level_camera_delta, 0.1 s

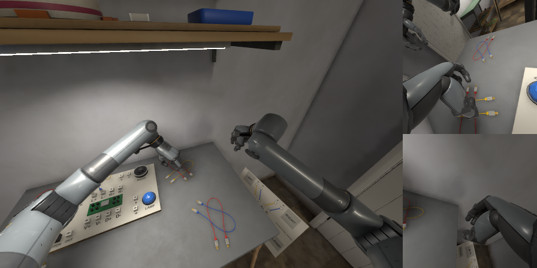R 151 390 454, -17 98 13, 0 -13 99, 22, tips 17 27 124, 25 66 125, 6 66 124, -13 40 66. L -143 514 430, 1 100 1, -96 0 27, 23, tips 17 -20 108, 27 -75 109, 6 -44 75, -13 -41 67. Base. Head 0 36. Camera 1473, 0 59 81, 100 0 0

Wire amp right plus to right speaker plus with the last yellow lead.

R500500500500500500501t500500500i500501500m500500500r500500500 L501545500500513500494t500497500i500505500m500500500r500500500 B500500500
